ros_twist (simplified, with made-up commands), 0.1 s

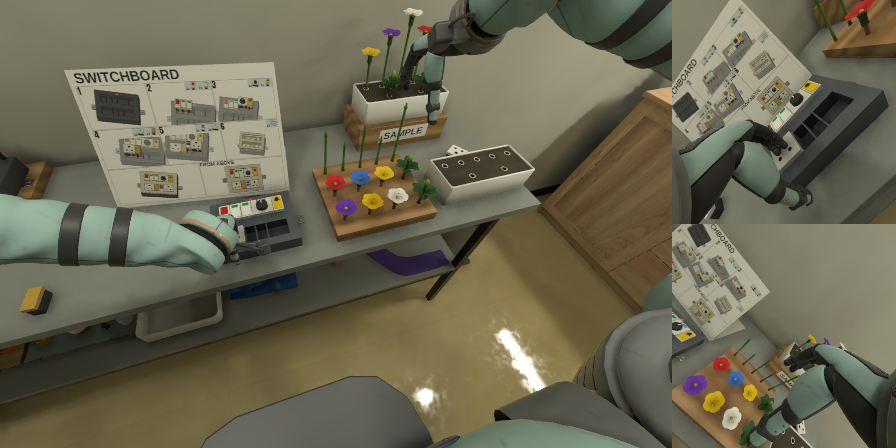R 483 -278 327, 0 0 -100, 100 0 0, 81, tips 13 -10 103, 18 89 104, 3 90 105. L 485 63 53, 4 0 -100, -100 0 -4, 57, tips 13 -4 105, 17 -74 105, 3 -74 104. Base. Camera 131 -25 553, 56 -21 -80, -30 -95 4

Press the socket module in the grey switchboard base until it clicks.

right_twist: {linear: {x: 0.000, y: 0.000, z: 0.000}, angular: {x: 0.00, y: 0.00, z: 0.00}}
right_gripper: {position: 0.081}
right_thumb: {thumb_x: 0.000, thumb_y: 0.000, thumb_z: 0.000}
right_index: {index_x: 0.000, index_y: 0.000, index_z: 0.000}
right_middle: {middle_x: 0.000, middle_y: 0.000, middle_z: 0.000}
left_twist: {linear: {x: 0.000, y: 0.000, z: 0.000}, angular: {x: 0.00, y: 0.00, z: 0.00}}
left_gripper: {position: 0.058}
left_thumb: {thumb_x: 0.000, thumb_y: 0.000, thumb_z: 0.000}
left_index: {index_x: 0.000, index_y: 0.000, index_z: 0.000}
left_middle: {middle_x: 0.013, middle_y: -0.007, middle_z: 0.012}
cmd_vel: {linear: {x: 0.000, y: 0.000}, angular: {z: 0.00}}
